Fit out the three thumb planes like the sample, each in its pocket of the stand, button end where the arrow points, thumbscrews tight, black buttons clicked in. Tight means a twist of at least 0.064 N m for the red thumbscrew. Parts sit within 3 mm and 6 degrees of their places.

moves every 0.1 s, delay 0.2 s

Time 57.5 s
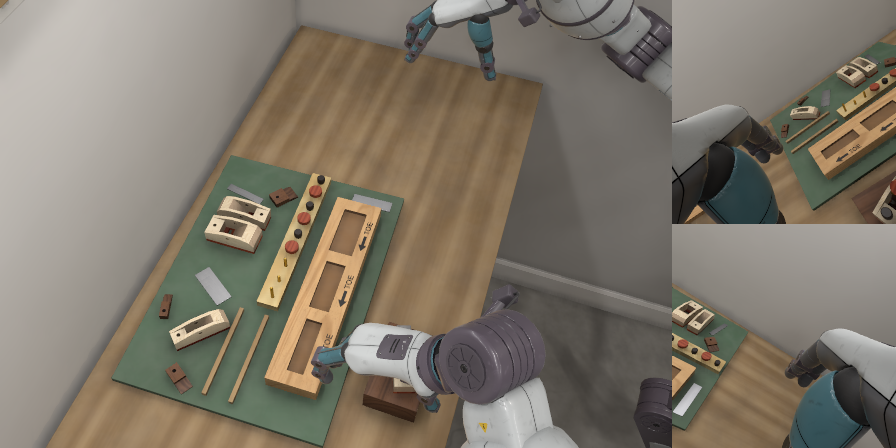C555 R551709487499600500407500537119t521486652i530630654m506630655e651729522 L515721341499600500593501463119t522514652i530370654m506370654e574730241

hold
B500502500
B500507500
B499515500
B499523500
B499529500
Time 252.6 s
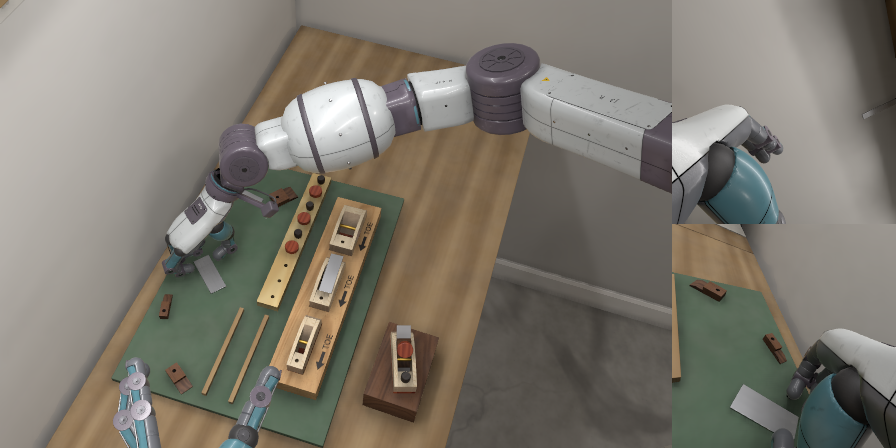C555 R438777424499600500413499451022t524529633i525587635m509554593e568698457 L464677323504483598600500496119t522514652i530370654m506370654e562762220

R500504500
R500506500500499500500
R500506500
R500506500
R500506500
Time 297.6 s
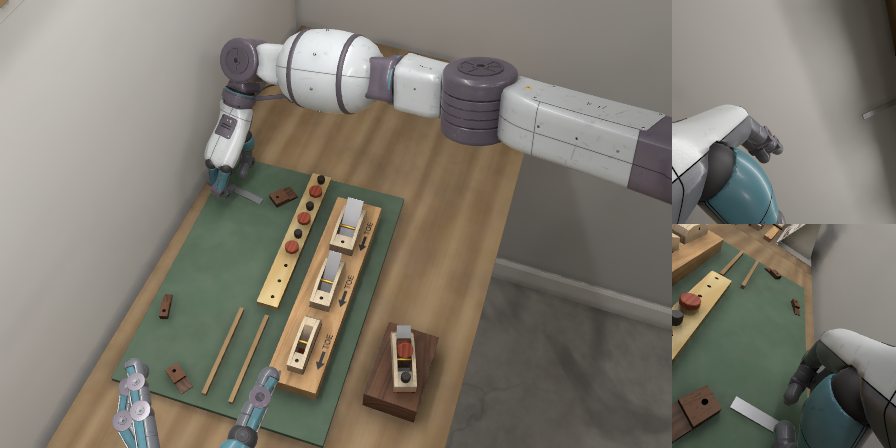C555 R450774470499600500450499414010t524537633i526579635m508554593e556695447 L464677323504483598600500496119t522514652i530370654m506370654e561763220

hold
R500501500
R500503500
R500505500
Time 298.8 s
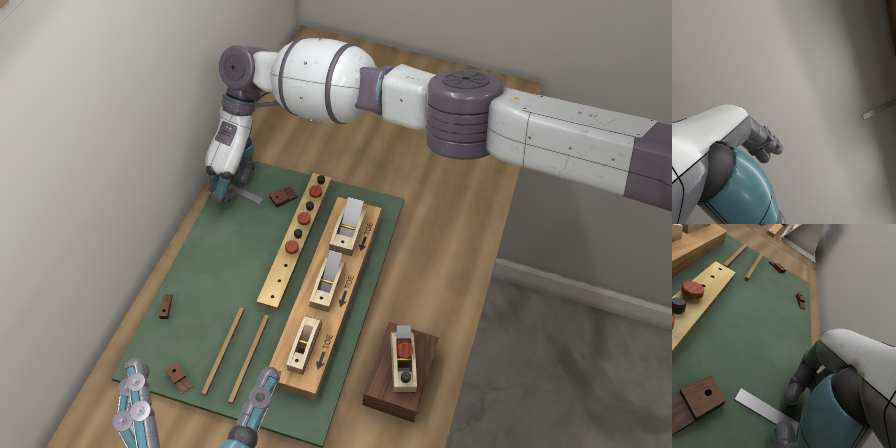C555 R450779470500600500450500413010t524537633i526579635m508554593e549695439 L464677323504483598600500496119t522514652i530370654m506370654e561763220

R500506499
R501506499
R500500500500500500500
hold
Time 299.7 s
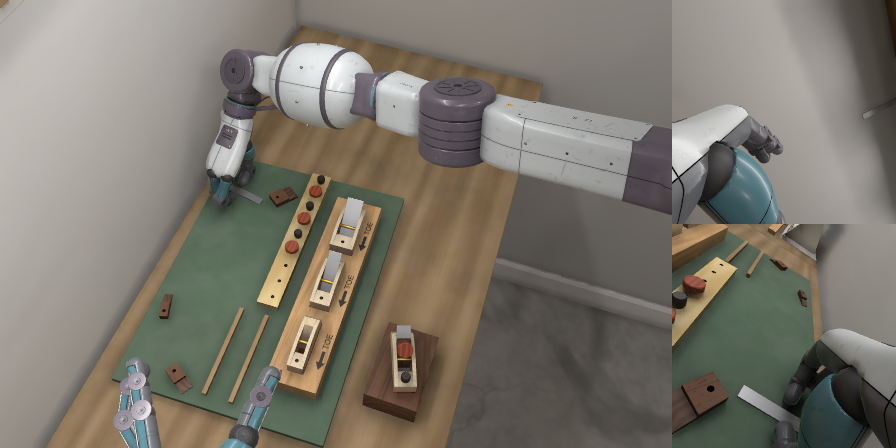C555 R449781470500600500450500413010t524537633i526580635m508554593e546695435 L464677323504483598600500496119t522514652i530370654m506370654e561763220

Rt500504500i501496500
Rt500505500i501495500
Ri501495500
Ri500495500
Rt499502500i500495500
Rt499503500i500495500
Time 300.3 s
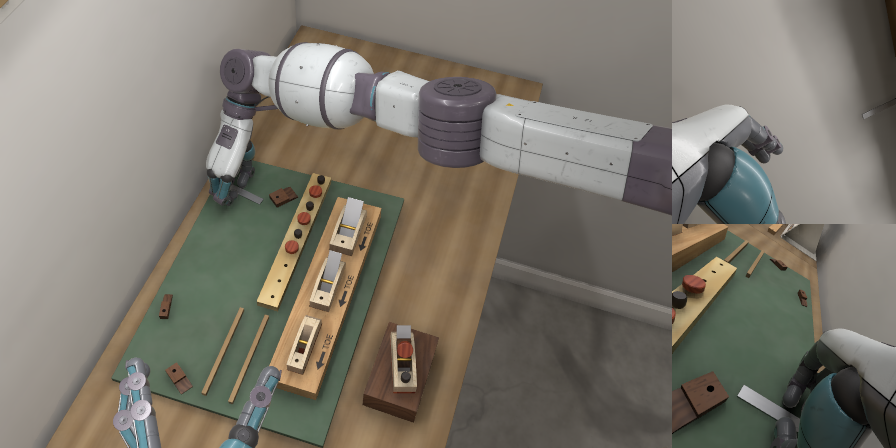C555 R449781470500600500450500413003t524541633i527574635m508554593e546695435 L464677323504483598600500496119t522514652i530370654m506370654e561763220

Rt500499500i500498500
Rt501502498i501497498m500500499
Rt501505497i501495497m500499496
R500501501t501508496i501493496
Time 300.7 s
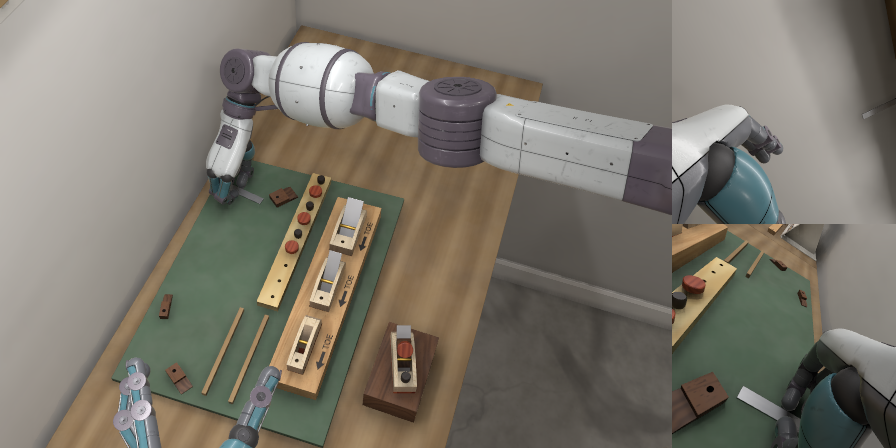C555 R449780470500600500450500413001t524541634i527571636m508554593e546695435 L464677323504483598600500496119t522514652i530370654m506370654e561763220

R501501500m500500496
R501502500t501509496i501492496m500500496
Rm500500496
Rm500500496
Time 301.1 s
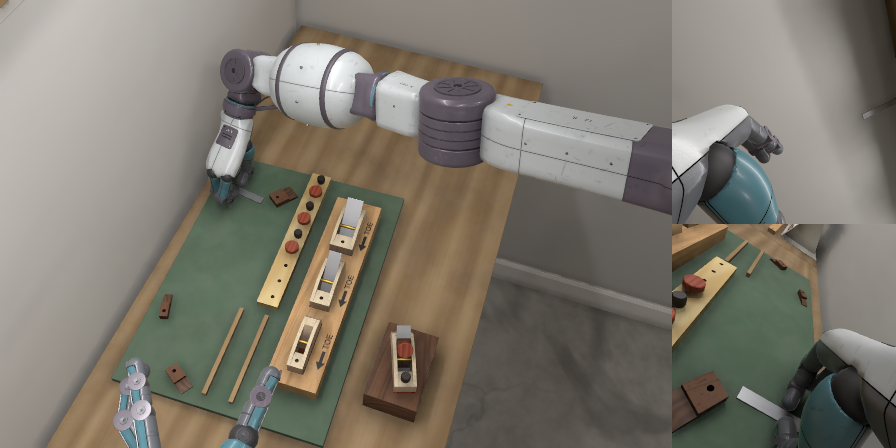C555 R450781470500600500450500413001t524541633i527571635m509554589e546695436 L464677323504483598600500496119t522514652i530370654m506370654e561763220

Rm500500496
R500501500
Rm500500496
hold
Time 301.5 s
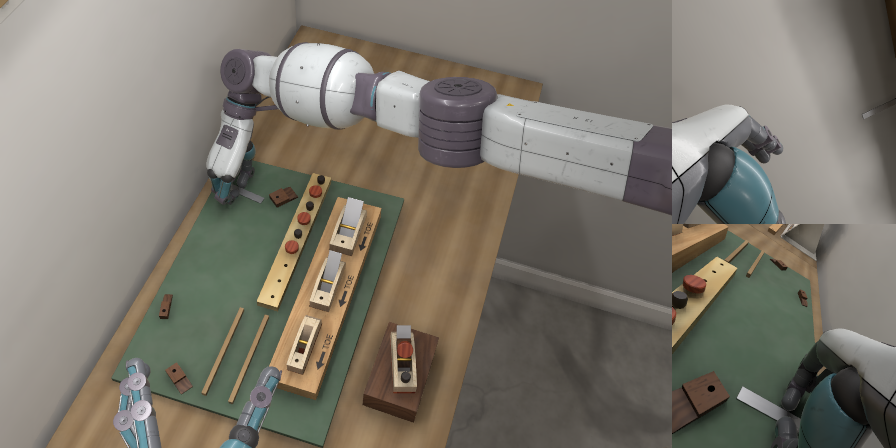C555 R450781470500600500450500413001t524541633i527571635m509554583e546695436 L464677323504483598600500496119t522514652i530370654m506370654e561763220

hold
R500500500m500501498
R500499501e509503510
R499496501501500502500e526509528
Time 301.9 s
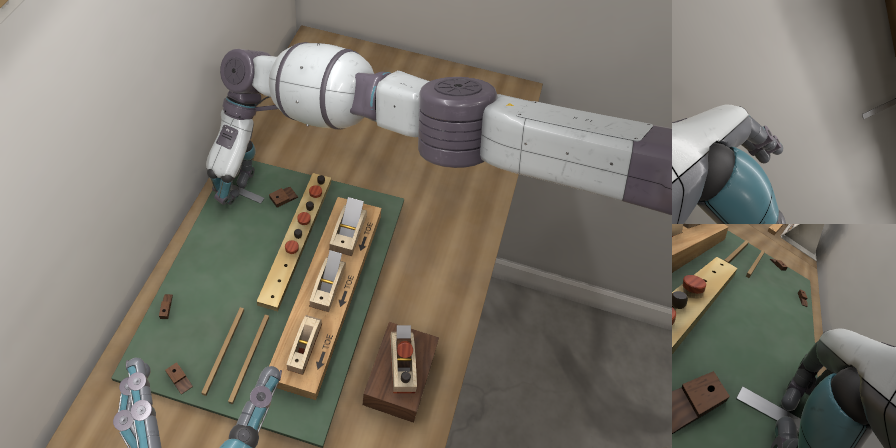C555 R450781470500600500450500413001t524541633i527571635m509554580e546695436 L464677323504483598600500496119t522514652i530370654m506370654e561763220

R502493501503500504500e544514543
R504489499504500508500e555515549
R506489497505500511500
R507489496506500513500
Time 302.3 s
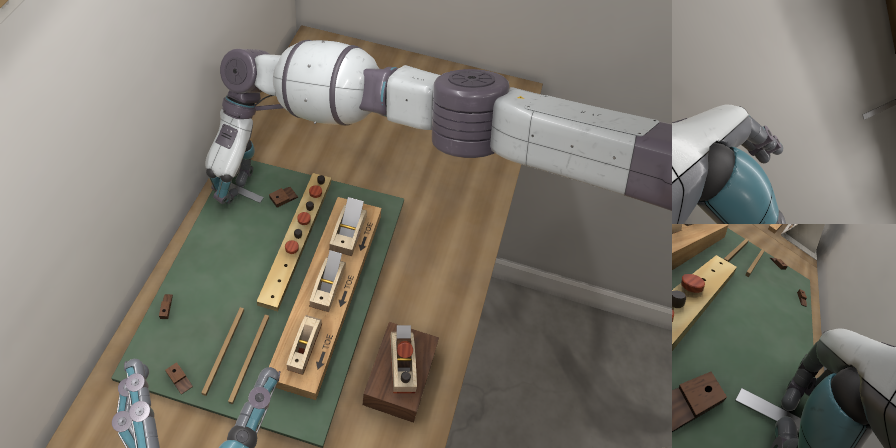C555 R449779470497600503450501413002t524541633i527571635m509555579e561699450 L464677323504483598600500496119t522514652i530370654m506370654e561763220

R507488495508500516500
R508488494508500518500
R510490494509499518500
R511490494509499518500
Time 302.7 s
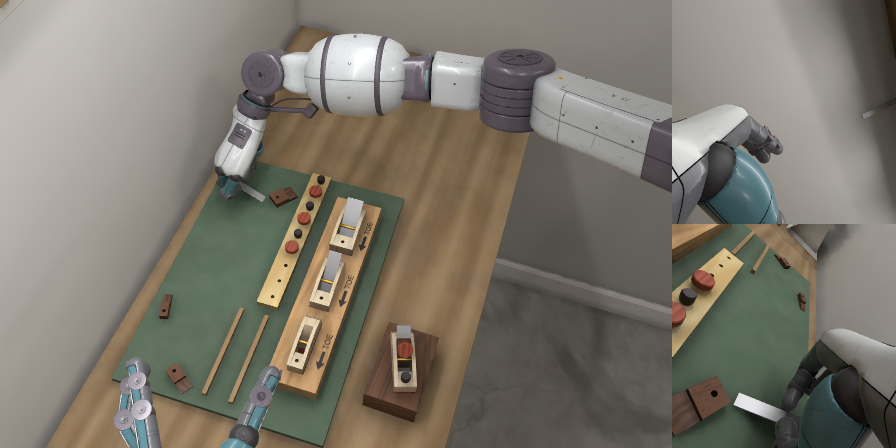C555 R451774469478597514450502413002t524541633i527571635m509555579e583703465 L464677323504483598600500496119t522514652i530370654m506370654e561763220

R511490493509499518500e546503519
R512491493508500518500e543502516
R512490493508500517500e539501513
R511488493506500513500
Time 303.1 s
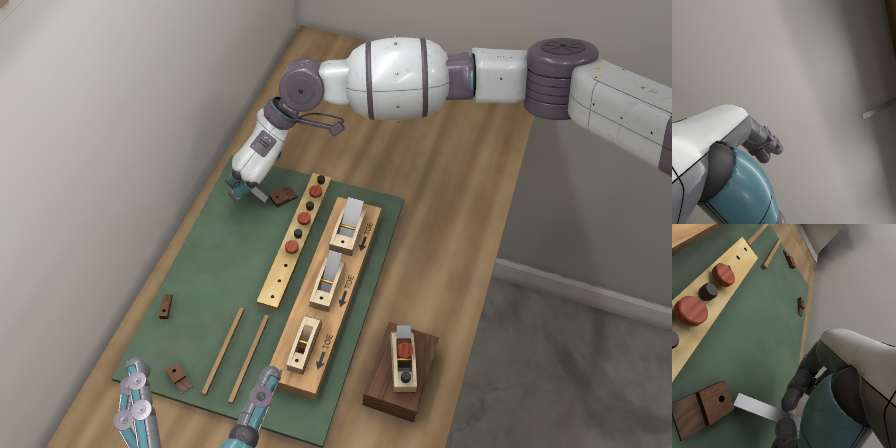C555 R455768467453584528450501413002t524541633i527571635m509555579e601704473 L464677323504483598600500496119t522514652i530370654m506370654e561763220

R510485492504500508500
R509483489501502503500
R508482483498506499500
R508483474496510496500
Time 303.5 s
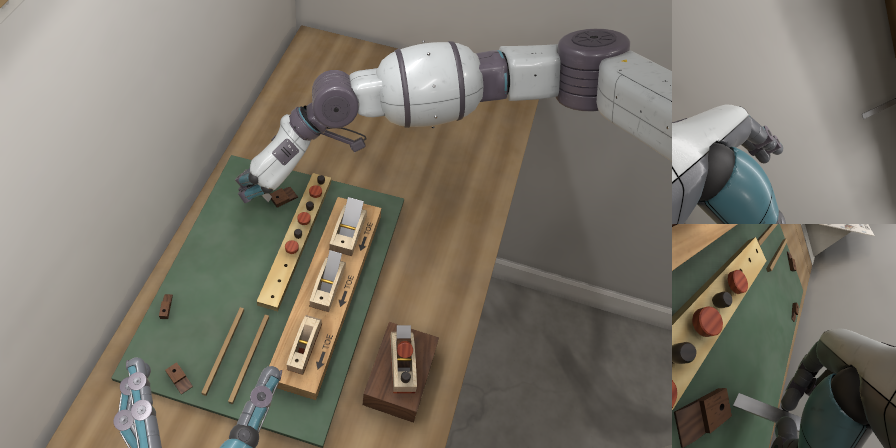C555 R459763464443575534449500414002t524541633i527571635m509555579e612703477 L464677323504483598600500496119t522514652i530370654m506370654e561763220

R510483468496514494500
R511485464496517492500
R510484463496518493500
R509486463496519493500
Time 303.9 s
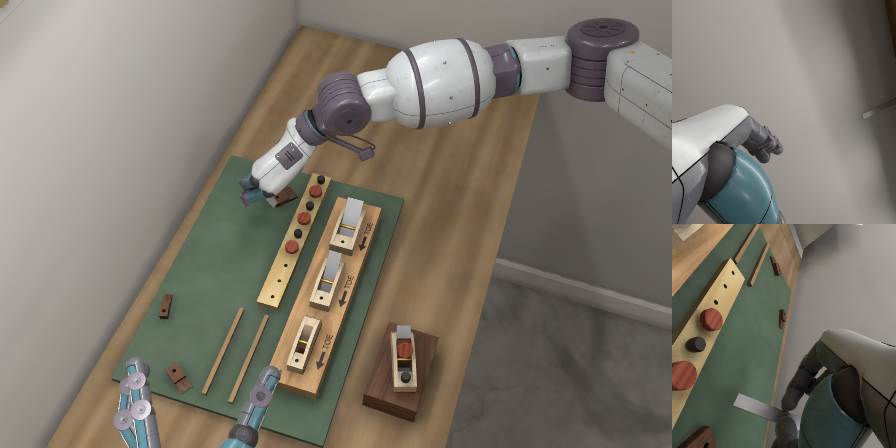C555 R463757454454580538436500423002t524541633i527571635m509555579e612700478 L464677323504483598600500496119t522514652i530370654m506370654e561763220

R510488463497519493500
R510490463498519494500
R510491463500519494500
R510493462501519494500
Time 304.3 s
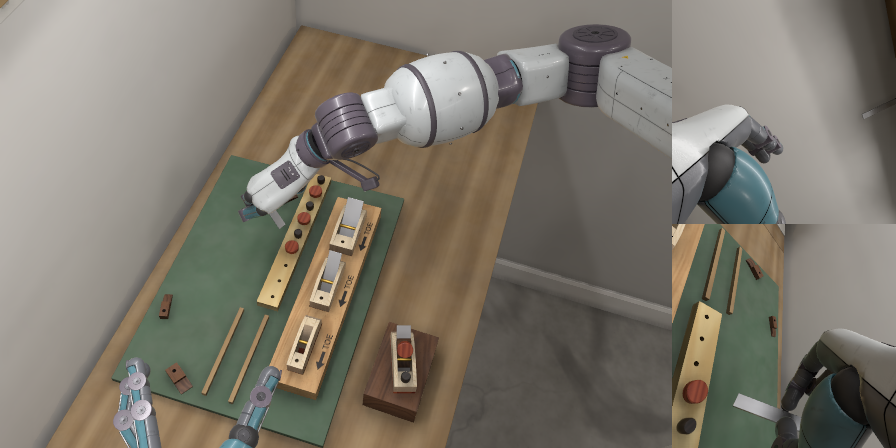C555 R468751439473586543419503442002t524541633i527571635m509555579e606704475 L464677323504483598600500496119t522514652i530370654m506370654e561763220

R509492462502519494500t503510496m500501500e466508485
R510494462503519494500e463507482
R510494462503519494500e461507479
R510494462504519494500e459507475
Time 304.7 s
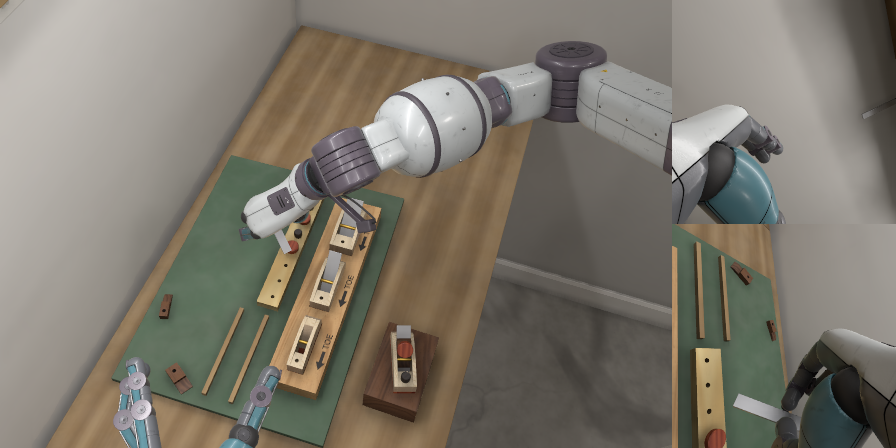C555 R473748424492587549407510466002t524542634i527571635m509555579e594708469 L464677323504483598600500496119t522514652i530370654m506370654e561763220

R510497462505519494500e456501474
R510499461507518494500e455501471
R510500462508518495500e456504467
R510503464508516495500e460508465
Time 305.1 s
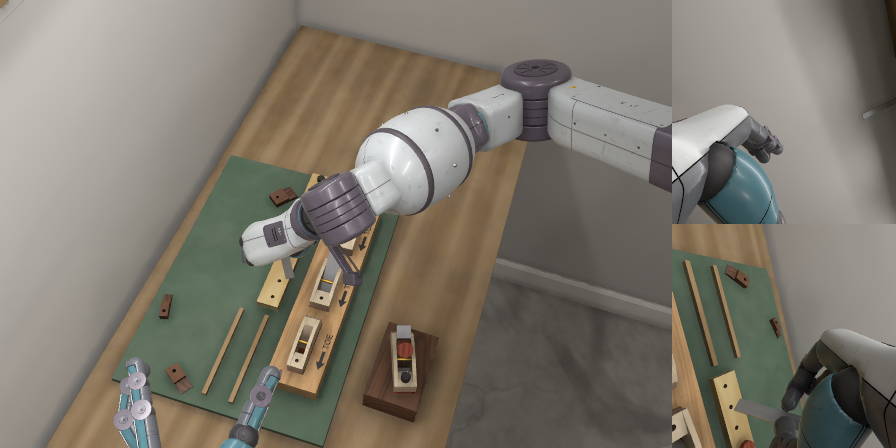C555 R478746409511584553402518493002t525542634i527571635m509556579e578709459 L464677323504483598600500496119t522514652i530370654m506370654e561763220

R508502469507514495500e465506467
R507502472507512496500e464485476
R507506474507511496500e461460486
R506510479506510496500e461447489
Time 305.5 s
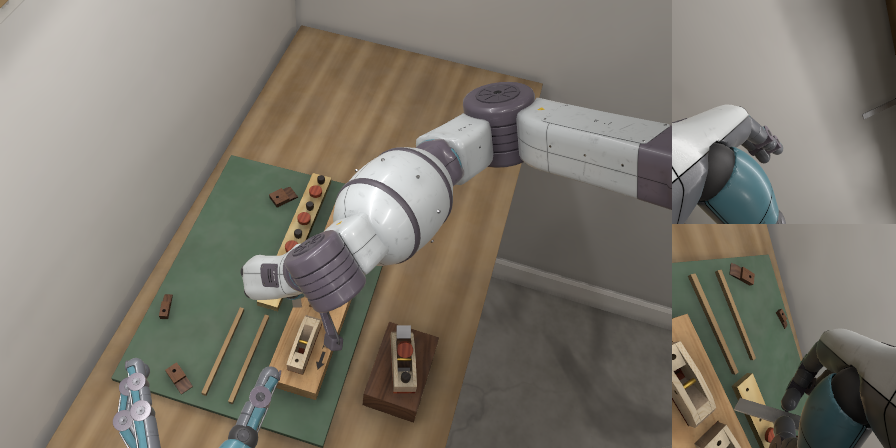C555 R483747394529577557404523518002t525542634i527571635m509556579e564710447 L464677323504483598600500496119t522514652i530370654m506370654e561763220

R504511486504507497500e472459491
R501511494e486477495
R501508499e495492498
hold
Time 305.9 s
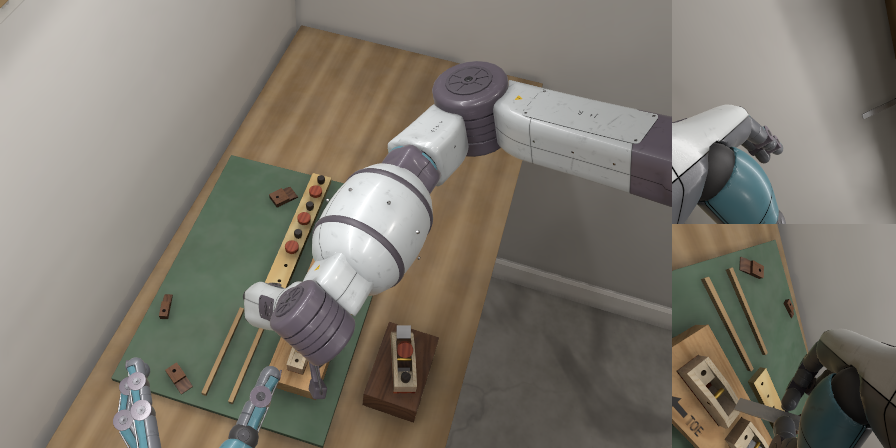C555 R485750388537572559407524529002t525542634i527571635m509556579e552694444 L464677323504483598600500496119t522514652i530370654m506370654e561763220

hold
hold
R501502500500501499500e499496500
R502503502500502499500e498493501
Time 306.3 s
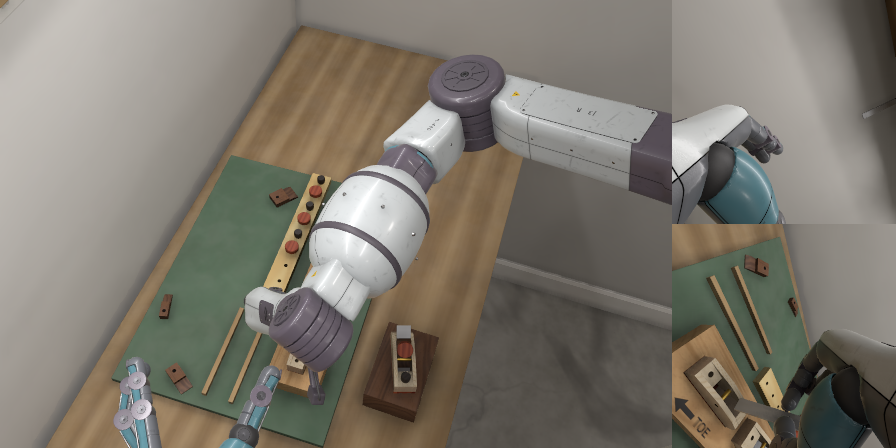C555 R486751388537572558408524529002t525542634i527571635m509556579e552693444 L464677323504483598600500496119t522514652i530370654m506370654e561763220

R502504502e498491501
R501505501e498491501
R499502500e497489500
R498501500t500509495e496489500
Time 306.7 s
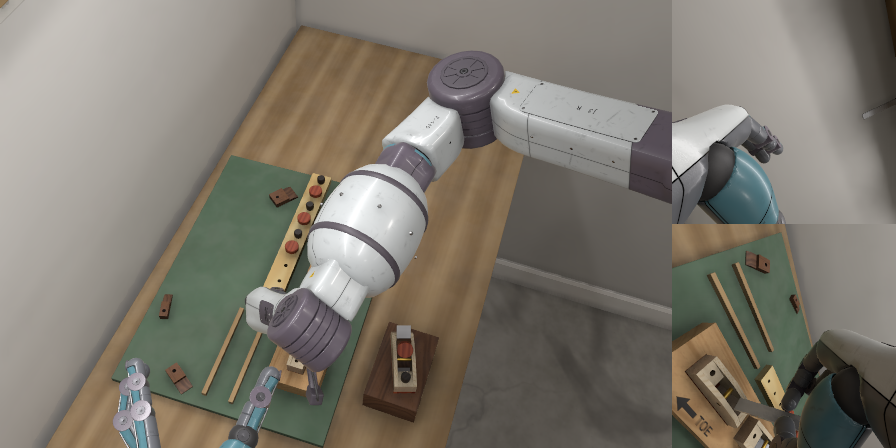C555 R486753388539572558408525531002t526542634i527571635m509556579e551690444 L464677323504483598600500496119t522514652i530370654m506370654e561763220

R497501500e496489500
Re496488500
R502500499501500505500e497484502
R506501498503500510500e497480502
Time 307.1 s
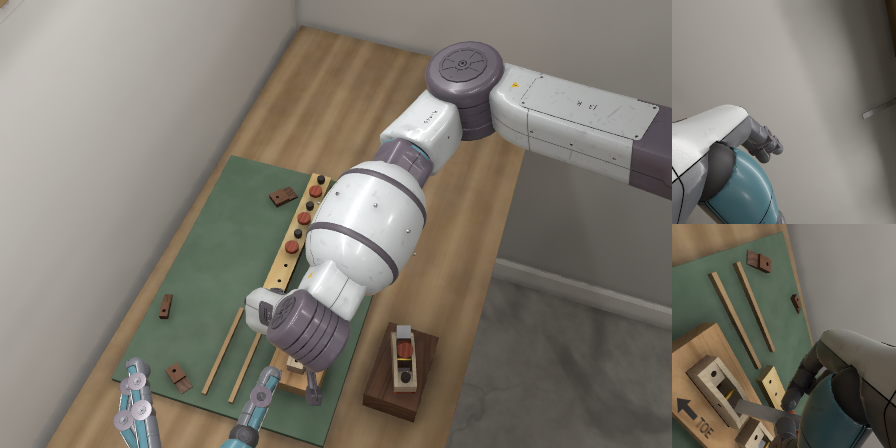C555 R486753388539572558408525531002t525542634i527571635m509556579e549685444 L464677323504483598600500496119t522514652i530370654m506370654e561763220

R508501497504500513500e497479501
R508502497504500513500e495480499
R507503498503500510500e495485498
R505503499502500507500e496489498
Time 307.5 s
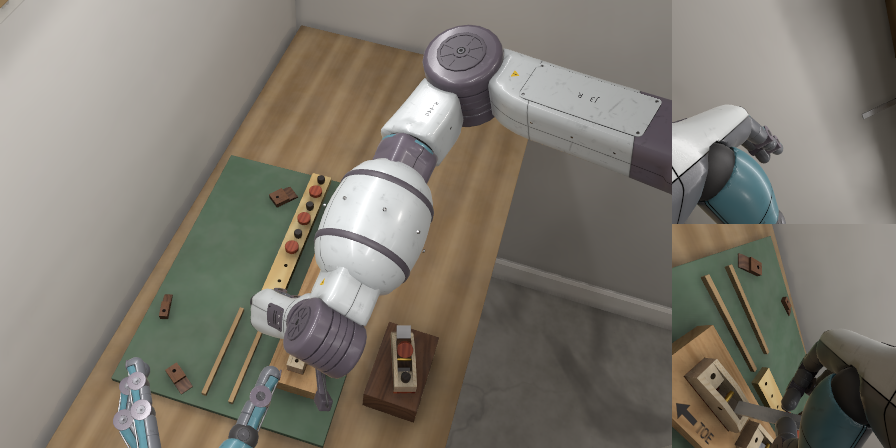C555 R488754388527574561406508532002t524542634i527571635m509556579e548677444 L464677323504483598600500496119t522514652i530370654m506370654e561763220

R503501500501500504500
hold
hold
hold
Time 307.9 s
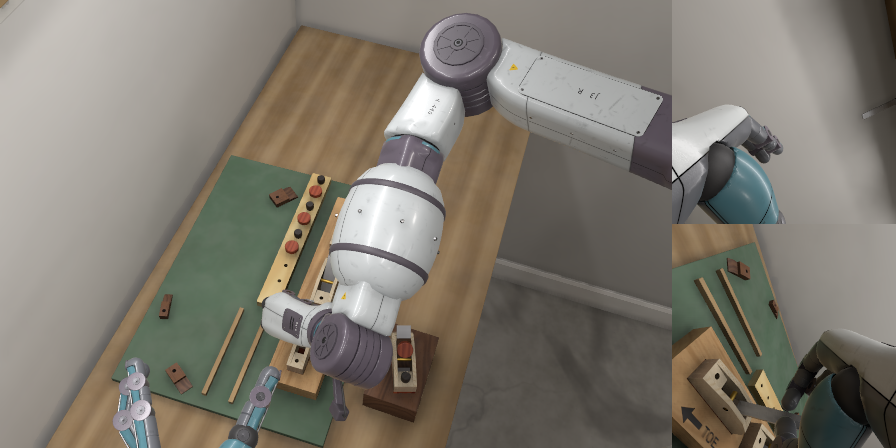C555 R489755387522575563405501532002t524542634i527571635m509556579e547674444 L464677323504483598600500496119t522514652i530370654m506370654e561763220

R500503501497500501500
R501506502493500503500
R502509503488499504500
R502510504485499506500
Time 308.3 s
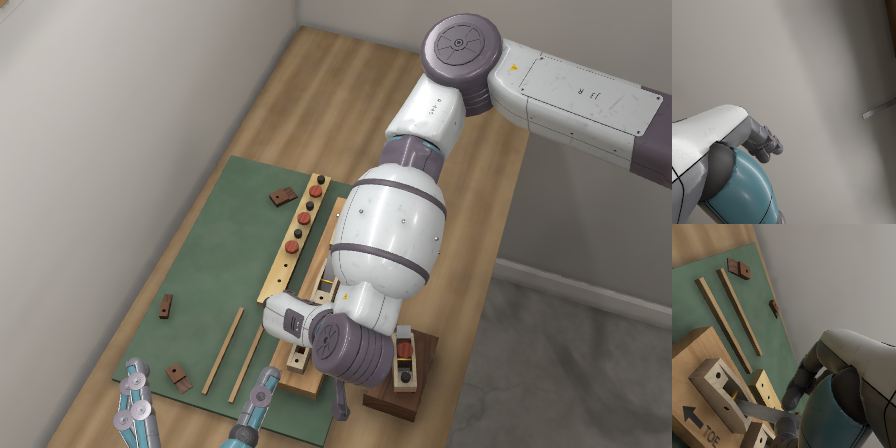C555 R489756388521576561405501532002t524542634i527571635m509556579e549676446 L464677323504483598600500496119t522514652i530370654m506370654e561763220

R502512505483499506500e529508527
R501512504483500506500e529508525
R500509502488500504500
R500508499494500503500
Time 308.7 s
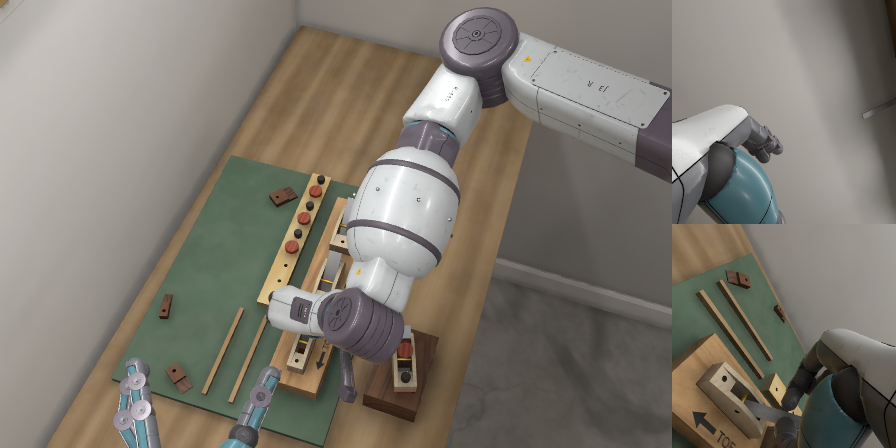C555 R489760388515589544405501531002t525542634i527571635m509556579e559679456 L464677323504483598600500496119t522514652i530370654m506370654e561763220

R499506497
R499505496
hold
R500501500
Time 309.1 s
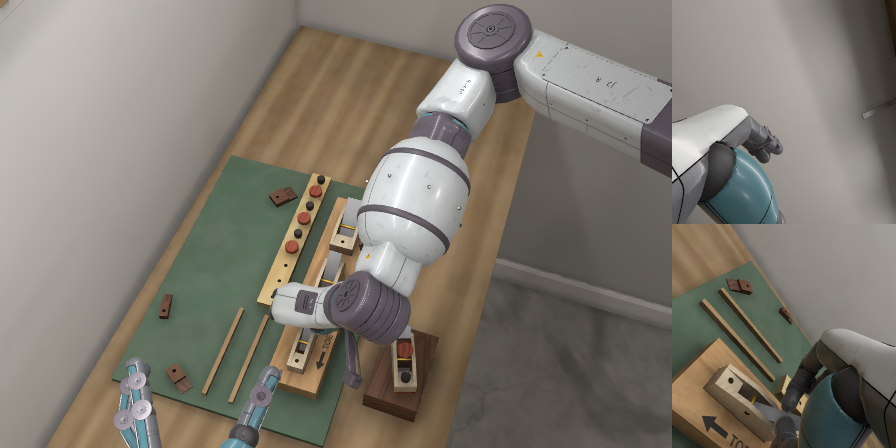C555 R489764388512592537405500531002t525542634i527571635m509556579e562681457 L464677323504483598600500496119t522514652i530370654m506370654e561763220

hold
hold
Rt501507497i501494498
Rt500502499i500498499
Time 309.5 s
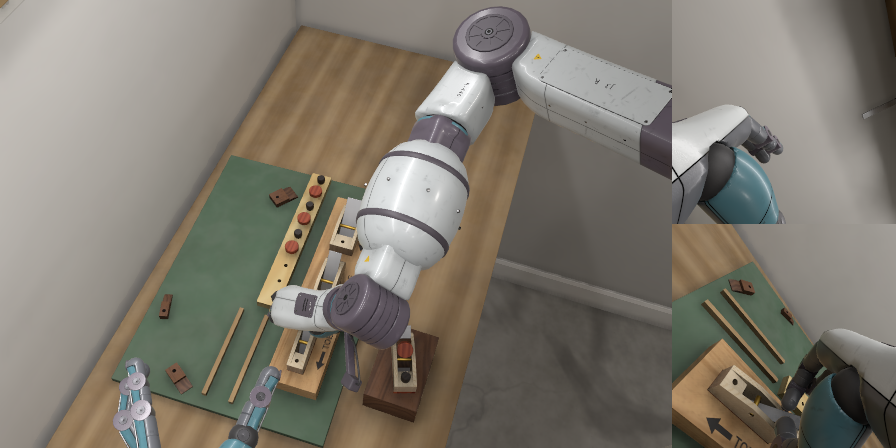C555 R489764387511592537405500531002t525542634i527571635m509556579e562681457 L464677323504483598600500496119t522514652i530370654m506370654e561763220

Rt500499500i500501500
hold
Rt500498500
Rt500497500i500504500m500499503
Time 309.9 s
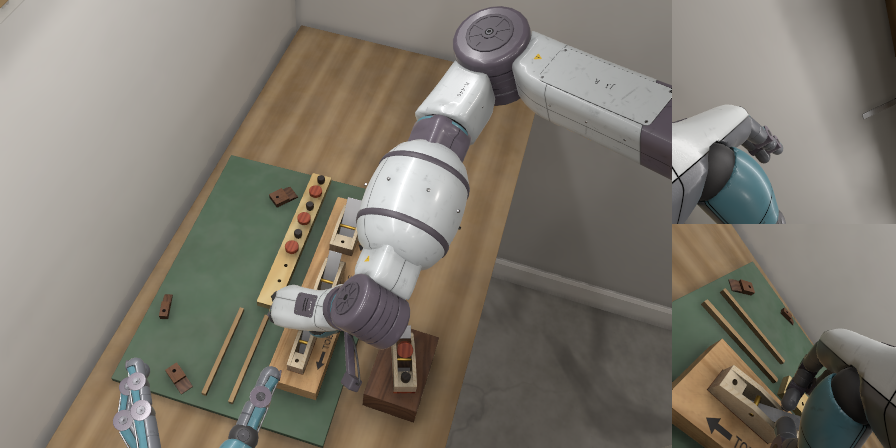C555 R489764387511592537405500531002t525541634i527572636m509556579e562682457 L464677323504483598600500496119t522514652i530370654m506370654e561763220

Rt500495500i499507500m500499508
Rt500497500m500498509
Rm500499509
Rm500500506
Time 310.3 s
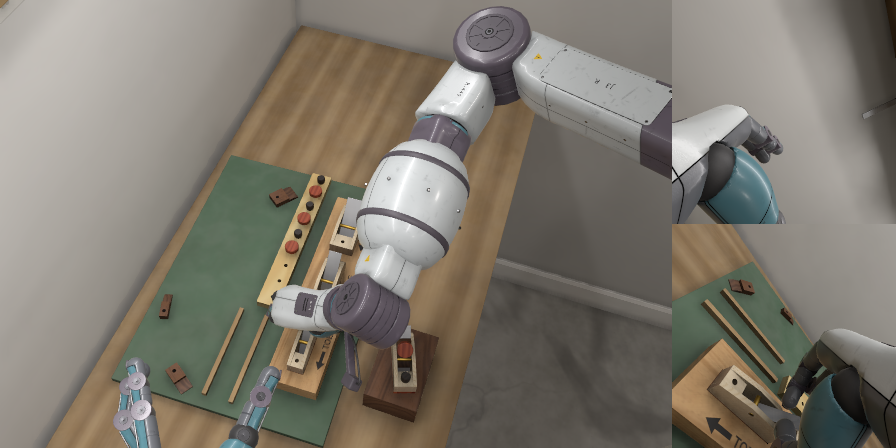C555 R489764387511592537405500531008t524538633i526577636m509555584e562681457 L464677323504483598600500496119t522514652i530370654m506370654e561763220

Rm500501504
hold
hold
Rm500500501
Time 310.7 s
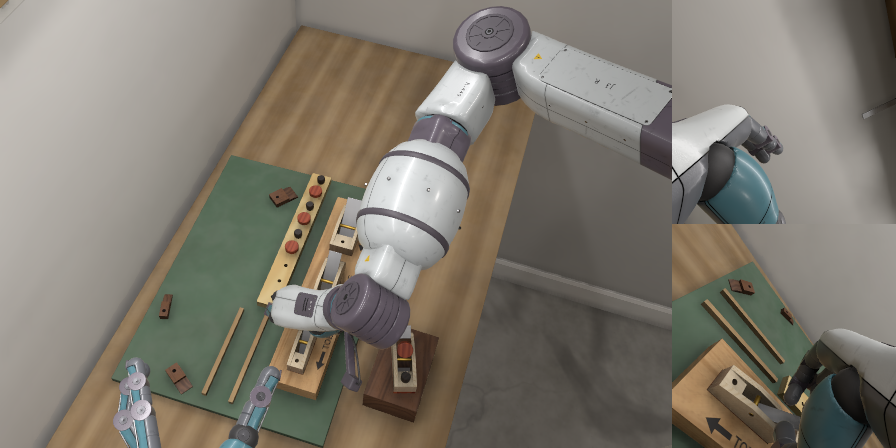C555 R489764387511592537405500531010t524537634i526579636m509554593e562681457 L464677323504483598600500496119t522514652i530370654m506370654e561763220

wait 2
R500497500
R500493500
R500487499
R500484499
R500484500
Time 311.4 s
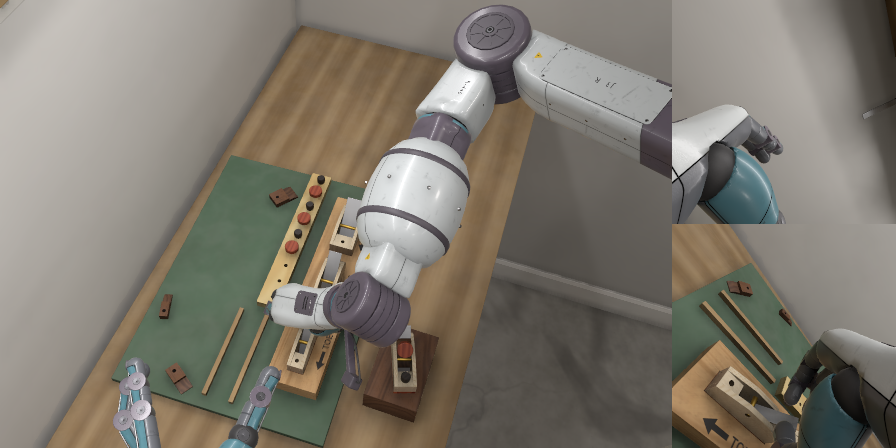C555 R489761387511592537405499531010t524537634i526579636m509554593e562680457 L464677323504483598600500496119t522514652i530370654m506370654e561763220

R500488500e499491501
hold
hold
R500500500
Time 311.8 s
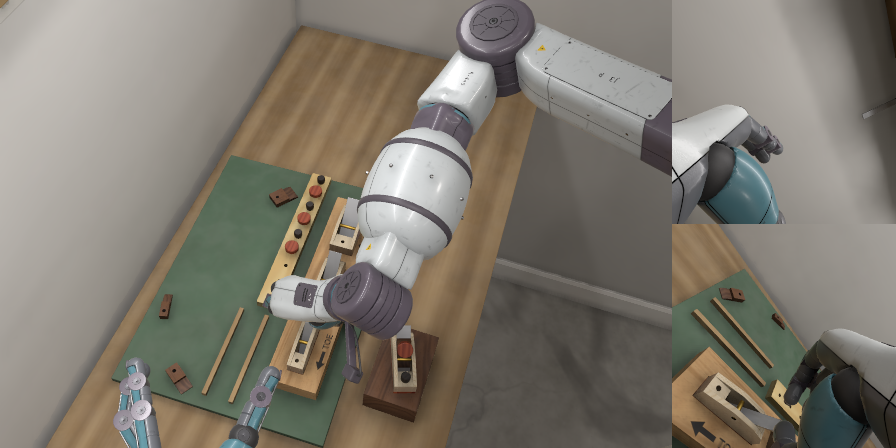C555 R489756387511592536405499531010t524537634i526579636m509554593e562677458 L464677323504483598600500496119t522514652i530370654m506370654e561763220

hold
hold
hold
Rt500500501i500502502
